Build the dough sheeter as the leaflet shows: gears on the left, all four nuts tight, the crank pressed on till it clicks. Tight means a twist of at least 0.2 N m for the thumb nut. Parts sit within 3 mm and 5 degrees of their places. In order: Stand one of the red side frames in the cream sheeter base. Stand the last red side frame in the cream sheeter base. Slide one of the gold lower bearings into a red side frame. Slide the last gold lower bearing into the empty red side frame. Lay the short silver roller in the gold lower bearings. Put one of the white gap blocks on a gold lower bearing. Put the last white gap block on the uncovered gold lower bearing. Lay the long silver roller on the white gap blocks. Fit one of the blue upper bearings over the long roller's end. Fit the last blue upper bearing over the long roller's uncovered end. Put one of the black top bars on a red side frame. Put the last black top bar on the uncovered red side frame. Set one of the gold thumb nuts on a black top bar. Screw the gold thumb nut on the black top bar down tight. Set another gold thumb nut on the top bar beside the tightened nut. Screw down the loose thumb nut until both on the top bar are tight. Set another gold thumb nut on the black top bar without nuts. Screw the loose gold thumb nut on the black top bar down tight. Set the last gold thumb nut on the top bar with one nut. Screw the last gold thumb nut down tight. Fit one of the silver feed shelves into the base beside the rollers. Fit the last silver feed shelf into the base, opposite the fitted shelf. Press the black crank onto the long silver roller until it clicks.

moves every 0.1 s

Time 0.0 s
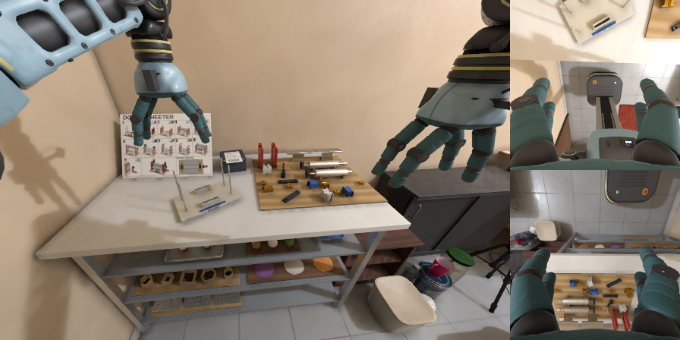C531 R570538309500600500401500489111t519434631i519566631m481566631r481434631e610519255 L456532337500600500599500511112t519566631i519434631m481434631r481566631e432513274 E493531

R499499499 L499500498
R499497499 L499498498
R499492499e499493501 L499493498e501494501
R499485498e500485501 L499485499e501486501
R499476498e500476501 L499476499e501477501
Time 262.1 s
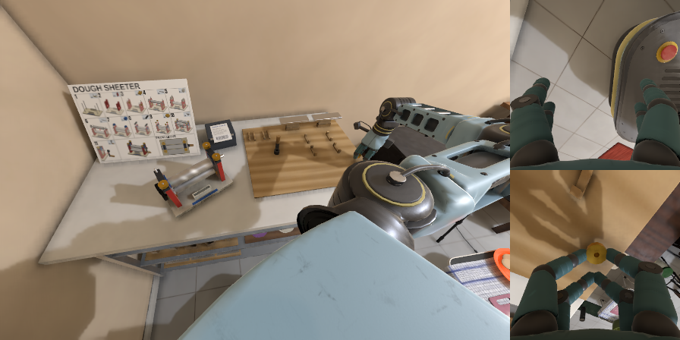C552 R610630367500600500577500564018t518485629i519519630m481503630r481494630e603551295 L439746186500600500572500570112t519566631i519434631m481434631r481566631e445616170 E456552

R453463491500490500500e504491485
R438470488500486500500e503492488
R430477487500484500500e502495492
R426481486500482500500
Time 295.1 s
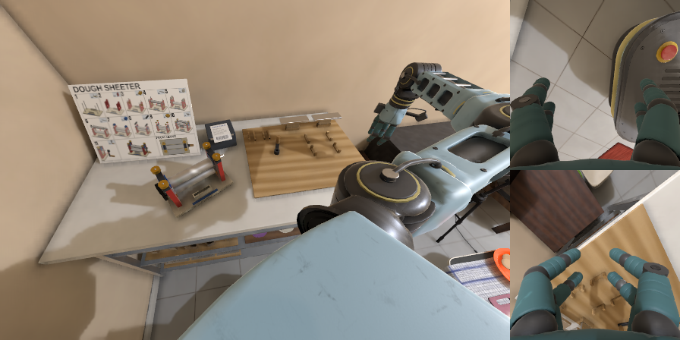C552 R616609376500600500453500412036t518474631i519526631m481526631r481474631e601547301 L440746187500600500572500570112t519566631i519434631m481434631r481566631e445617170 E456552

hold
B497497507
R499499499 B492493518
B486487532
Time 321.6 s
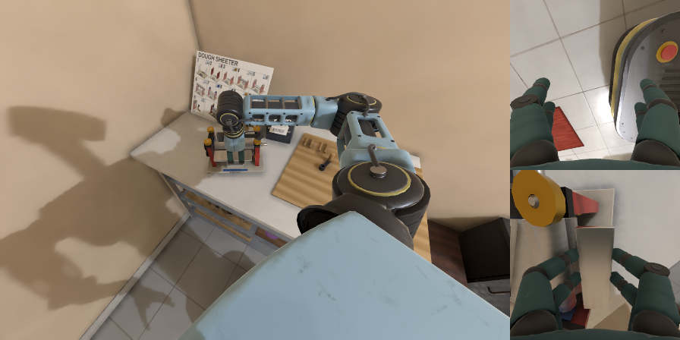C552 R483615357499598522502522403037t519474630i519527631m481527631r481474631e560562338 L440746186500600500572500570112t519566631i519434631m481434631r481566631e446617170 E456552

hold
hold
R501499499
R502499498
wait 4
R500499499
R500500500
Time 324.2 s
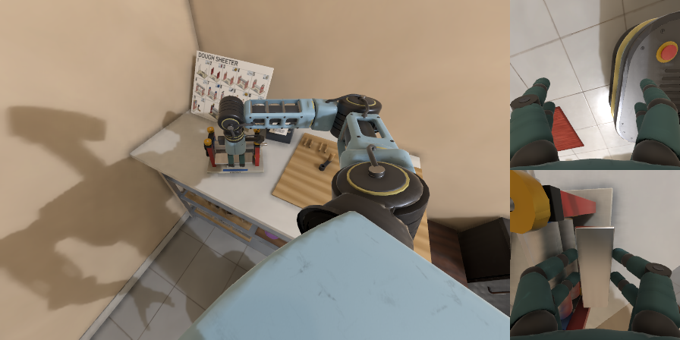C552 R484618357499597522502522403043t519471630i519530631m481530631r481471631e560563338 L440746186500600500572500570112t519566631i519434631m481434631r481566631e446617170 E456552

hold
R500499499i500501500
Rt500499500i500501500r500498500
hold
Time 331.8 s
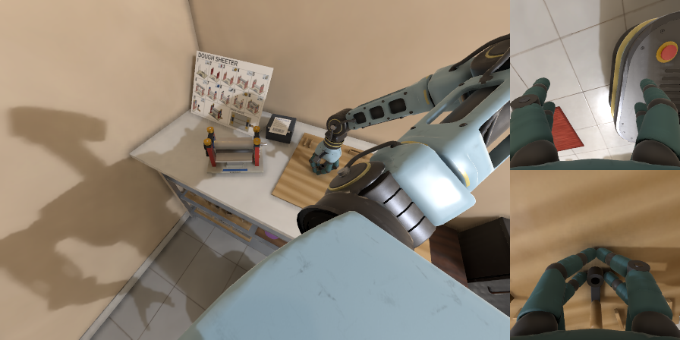C552 R565633355500600500431500572000t519495632i519509632m481520631r481481631e590523308 L440746187500600500572500570112t519566631i519434631m481434631r481566631e445616170 E456552

Rt500507497i500492496m500491497r500509497
Rt500513493i500482490m500481493r500519493
Rt500518489i500474484m500472487r500527487
Rt500518489i500473483r500527486
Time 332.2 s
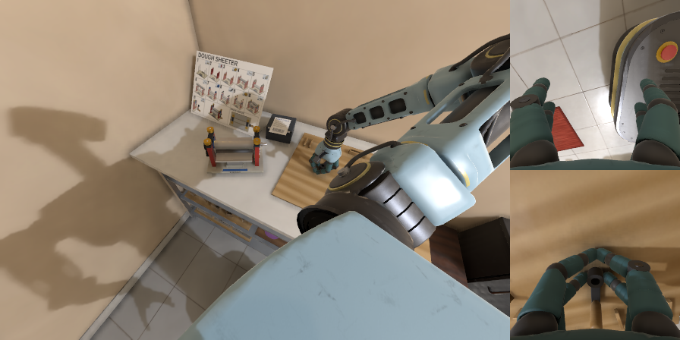C552 R565633355500600500431500572000t519498630i519508631m481517630r481483630e590523308 L440746187500600500572500570112t519566631i519434631m481434631r481566631e445616170 E456552

R499497499t500517490m500473487
R499484499500501501500
R499468500500504504500
R500454500499512512500r500527487
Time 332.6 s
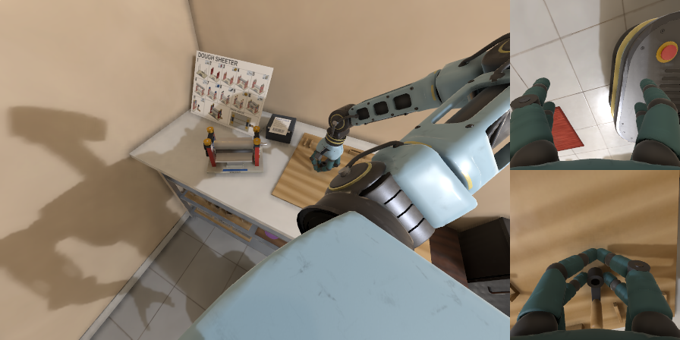C552 R564628355498600500433499574000t519498630i519507631m481517630r481483630e590521306 L440746186500600500572500570112t519566631i519434631m481434631r481566631e445616170 E456552

R499447500498520520500
R498446501496524526500
R496446503495523529500e520509461
R493448505494518531500e519515468
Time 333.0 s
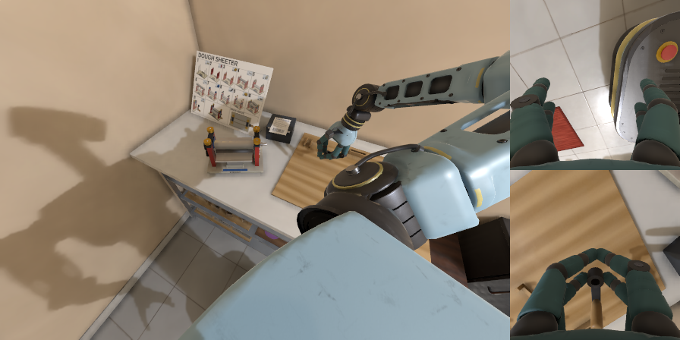C552 R563611356472596500454487588000t519498630i519507631m481517630r481484630e595519294 L440746187500600500572500570112t519566631i519434631m481434631r481566631e445617170 E456552

R489449507494513532500e517520476
R484452509495508532500e514522486
R478456512496505532500
R470464515497503531500
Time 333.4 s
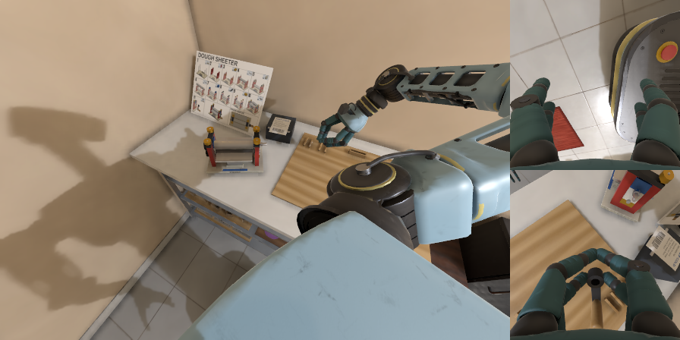C552 R558596359442581499469479593000t519498630i519507631m481517630r481484630e599525288 L440746187500600500572500570112t519566631i519434631m481434631r481566631e445616170 E456552

R464473519497503531500
R459485521495504531500
R456494523492506531500
R454503522487508531500
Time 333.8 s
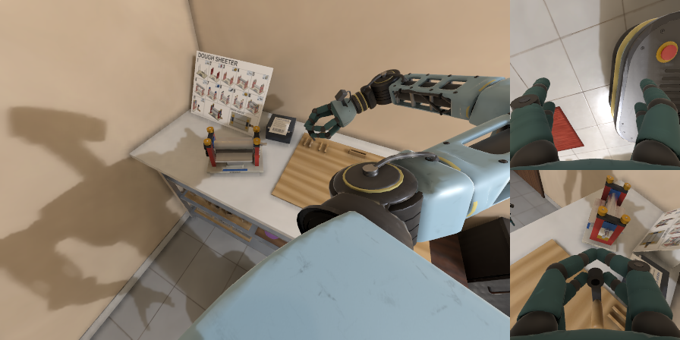C552 R545591365418558498481476595000t519498630i519507631m481517630r481484630e601534294 L440746187500600500572500570112t519566631i519434631m481434631r481566631e445616170 E456552

R454510521483510531500e495534533
R457520518476512530500e491535536
R460529515472511530500e486535539
R467540509476508530500
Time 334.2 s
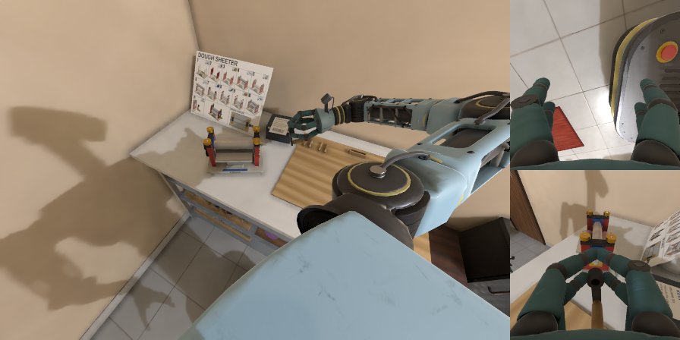C552 R531596371404527497496497600000t519498630i519507631m481517630r481484630e599544305 L440746187500600500572500570112t519566631i519434631m481434631r481566631e445616170 E456552

R473546505484505529500
R473544502496503523500
R470536500504501516500
R468522499506501509500
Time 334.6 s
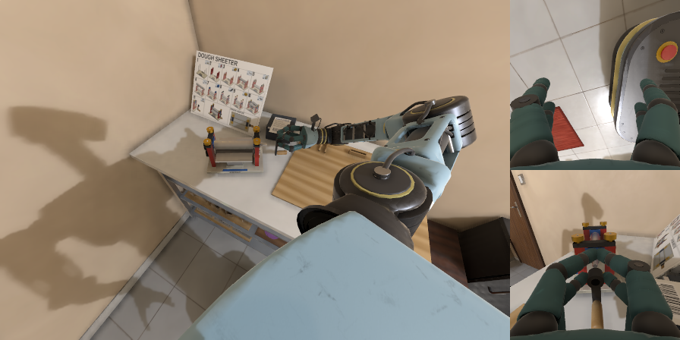C552 R522609372400502498498503600000t519498630i519507631m481517630r481484630e590554318 L440746186500600500572500570112t519566631i519434631m481434631r481566631e445616170 E456552

R471512498
R480504498
R490501498501500500500
hold
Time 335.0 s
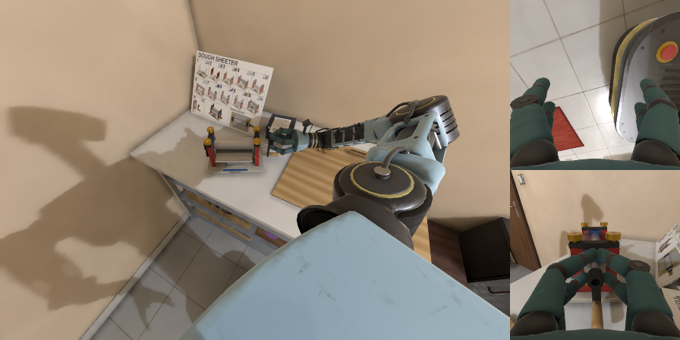C552 R516611372400499499499501600000t519498630i519507631m481517630r481484630e587556322 L440746187500600500572500570112t519566631i519434631m481434631r481566631e445616170 E456552

hold
hold
R498499499499500498500
R497498499498500496500
R495497499498500495500
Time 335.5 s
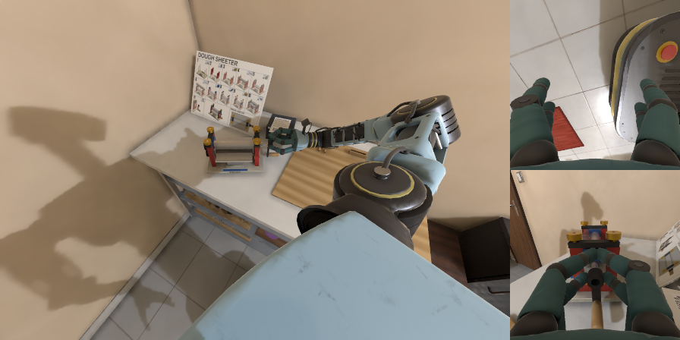C552 R516611372400502499499502600000t519498630i519507631m481517630r481484630e587556322 L440746186500600500572500570112t519566631i519434631m481434631r481566631e445616170 E456552

R494497498498500496500
R493498498
R492499499
R492499499
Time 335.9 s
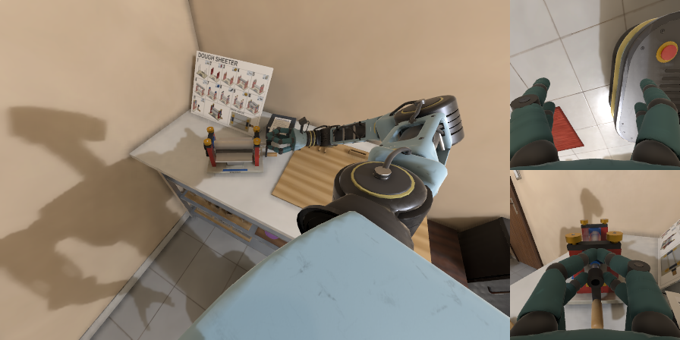C552 R514610372400504499499503600000t519498630i519507631m481517630r481484630e588555321 L440746187500600500572500570112t519566631i519434631m481434631r481566631e445616170 E456552

R492499499
R492499499
R492500499
R492500499
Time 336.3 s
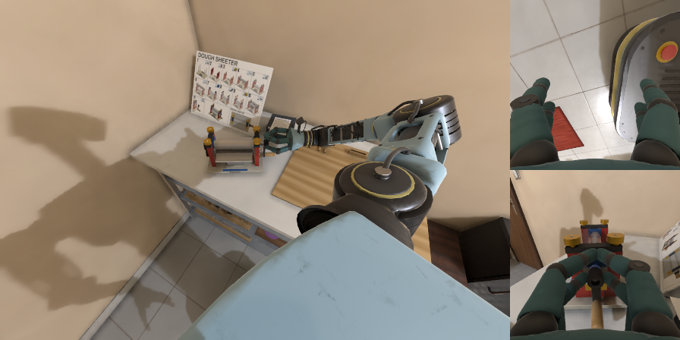C552 R511610372400504499499503600000t519498630i519507631m481517630r481484630e587555322 L440746187500600500572500570112t519566631i519434631m481434631r481566631e445616170 E456552

R492500499
R492499499
R492499499
R492499499
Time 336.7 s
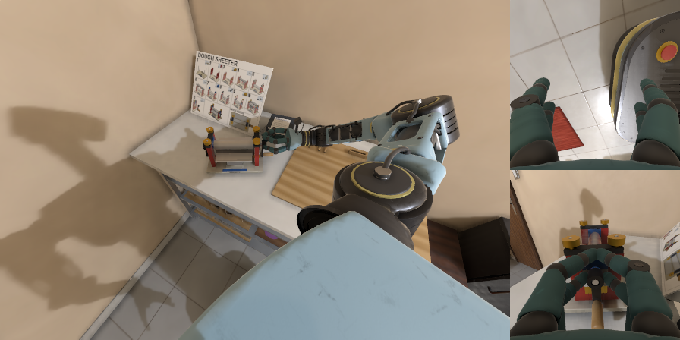C552 R509610372400504499499503600000t519498630i519507631m481517630r481484630e587555322 L439746187500600500572500570112t519566631i519434631m481434631r481566631e445617170 E456552

hold
R494500499
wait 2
R496500499
hold
R497500499
R498500499
R499500499
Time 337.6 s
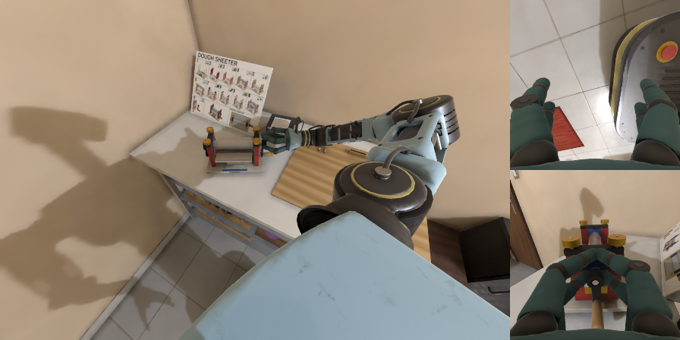C552 R509610372400505499499503600000t519498630i519507631m481517630r481484630e587555322 L439746187500600500572500570112t519566631i519434631m481434631r481566631e445617170 E456552

R499500499
hold
hold
R499500499500500500500
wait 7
Rt500516490i500475484r500526487
Rt500505495i500485491m500483492r500517492
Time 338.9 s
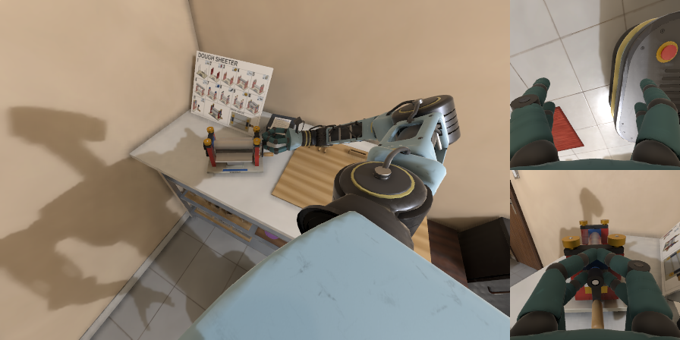C552 R510610372400505499499503600000t519498630i519507631m481517630r481484630e587555322 L440746187500600500572500570112t519566631i519434631m481434631r481566631e445616170 E456552

Rt500488500i500505499m500498499r500501499
Rt500482501i500519501m500509501r500490501
Rt500479502i500520502m500510501r500489501
R501499499m500510501r500489501
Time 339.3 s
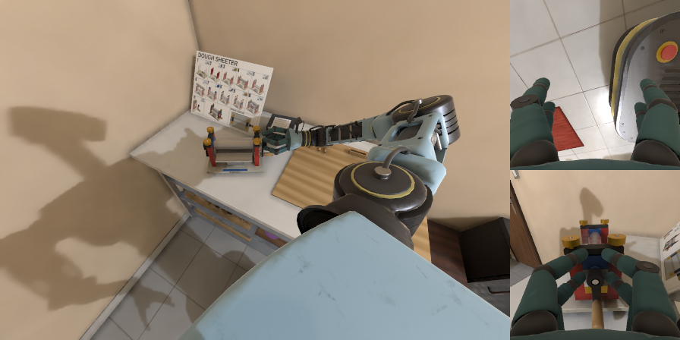C552 R510610372400505499499503600023t519480631i519520631m481523631r481477631e587555322 L440746187500600500572500570112t519566631i519434631m481434631r481566631e445616170 E456552

R509497499m500505500r500495500
R520494499m500501500r500499500
R532487500
R539478500
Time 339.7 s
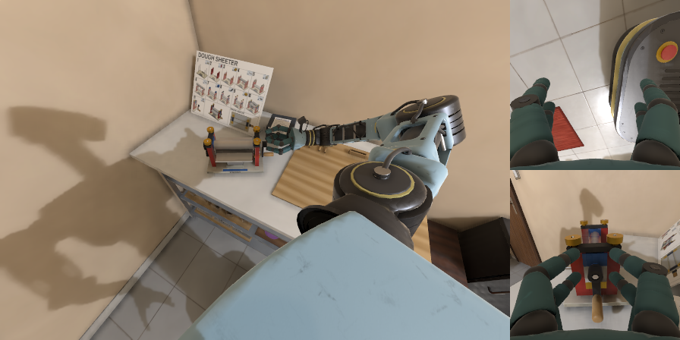C552 R513610372400505499499503600037t519473631i519526631m481528631r481472631e589554320 L440746186500600500572500570112t519566631i519434631m481434631r481566631e445616170 E456552

R538469500
R533463499
R525462499
R518466499
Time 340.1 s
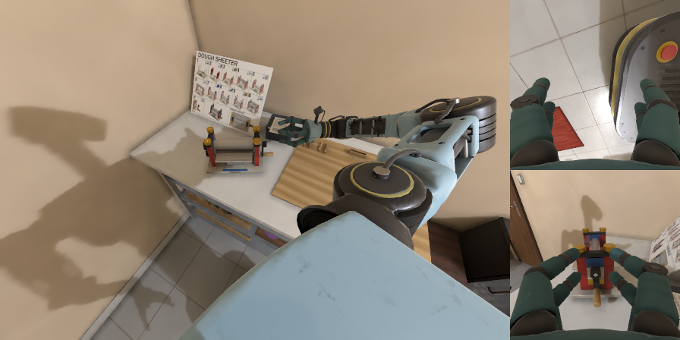C552 R526599372400505499499503600037t519473631i519526631m481527631r481473631e594550313 L440746187500600500572500570112t519566631i519434631m481434631r481566631e445616170 E456552

R511476499
hold
hold
hold
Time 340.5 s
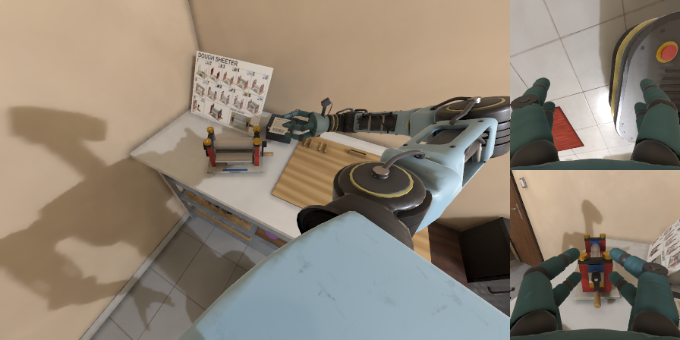C552 R528593372400505499499503600037t519473631i519526631m481527631r481473631e596549310 L440746187500600500572500570112t519566631i519434631m481434631r481566631e445616170 E456552

hold
hold
hold
hold
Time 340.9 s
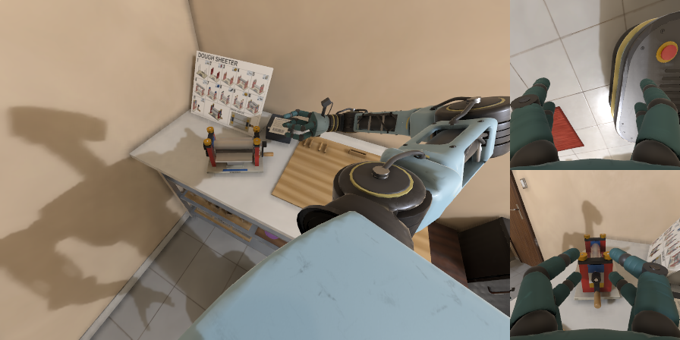C552 R529593372400505499499503600037t519473631i519526631m481527631r481473631e596549310 L440746187500600500572500570112t519566631i519434631m481434631r481566631e445616170 E456552

hold
hold
hold
hold
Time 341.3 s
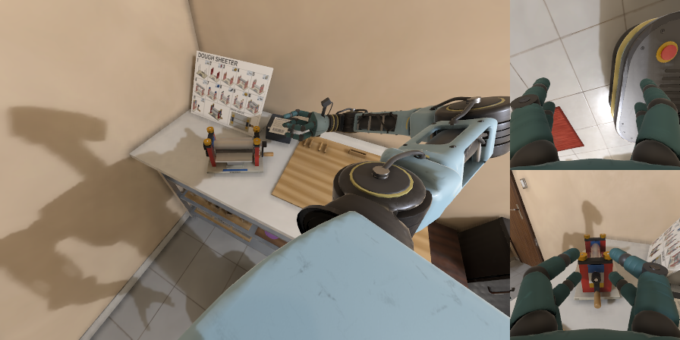C552 R529593372400505499499503600037t519473631i519526631m481527631r481473631e596549310 L440746187500600500572500570112t519566631i519434631m481434631r481566631e445616170 E456552

done
